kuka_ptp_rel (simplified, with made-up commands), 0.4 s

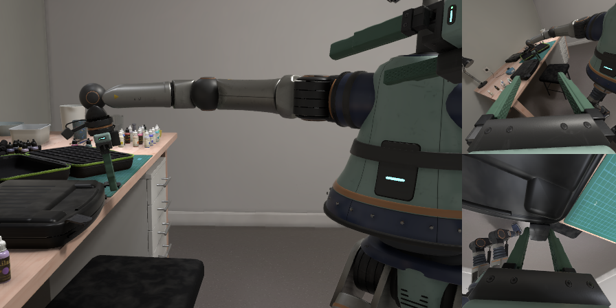R joints 90 84 -92 49 -89 98 -2, 292 -679 51, -15 9 -98, -53 -85 0, 37. L joints 70 33 -30 82 -49 89 -65, 439 82 351, -24 -95 -21, -90 30 -32, 80. Torso joints 265. Camera 948 333 340, -73 -66 -17, -68 74 1

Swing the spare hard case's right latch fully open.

R: PTP_REL {A1 0.07, A2 0.17, A3 0.15, A4 -0.03, A5 0.17, A6 0.11, A7 -0.24}
R: GRIP(79.6)
L: PTP_REL {A1 -0.05, A2 0.07, A3 0.05, A4 0.13, A5 0.04, A6 -0.02, A7 0.03}
